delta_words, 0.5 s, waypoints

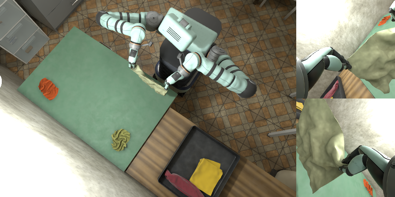R -98 1051 454, -10 96 -26, -32 -28 -90, 0, tips 12 27 104, 17 36 103, 4 35 104. L 86 981 315, -26 94 -22, 72 34 60, 0, tips 10 -44 102, 17 -33 101, 2 -44 106. Base. Camera 1245, -1 97 25, 100 1 0

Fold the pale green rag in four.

R right 8 down 6 away 12 tipaway 2 tipright 1t504532484i497480487m501492494 L right 8 down 4 away 12 tipaway 1 tipright 1 open 1t508473483i498514490m502513493 B500500500
